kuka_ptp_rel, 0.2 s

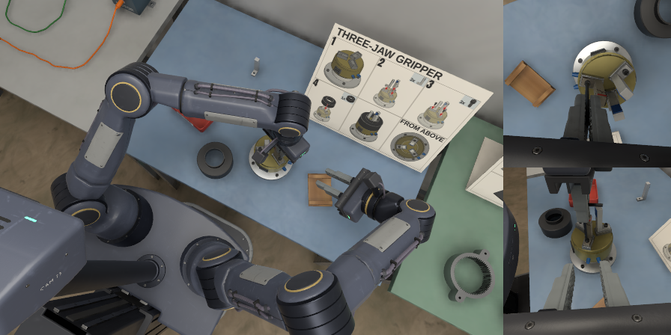R joints 42 10 4 98 32 87 56, 377 -312 1089, 17 80 -57, 98 -21 0, 28. L joints -32 59 43 62 -44 90 -131, 402 -183 1063, 0 0 -100, 39 92 0, 4. Torso joints 520. Base. Camera 120 -241 1915, 23 12 -96, 46 -89 0

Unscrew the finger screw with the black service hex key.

R: PTP_REL {A1 0.01, A2 -0.10, A3 0.00, A4 0.10, A5 0.01, A6 -0.01, A7 -0.03}
L: PTP_REL {A1 -0.37, A2 -0.48, A3 0.15, A4 -0.89, A5 0.31, A6 1.11, A7 -0.32}
L: GRIP(0.1)
